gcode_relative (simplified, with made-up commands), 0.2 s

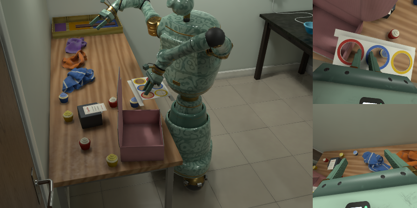R 367 -487 354, 84 -22 -50, -32 -94 -12, 110. L 492 56 165, 44 -25 -86, -50 -87 0, 20. Base. Camera 1568 1081 1083, -62 -55 -56, -67 75 1

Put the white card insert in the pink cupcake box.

T2 G91 G1 X0.0 Y0.0 Z0.0 A0.0 B0.0 C0.0 S19.4
M100 (base) 25.8 18.8 4.3
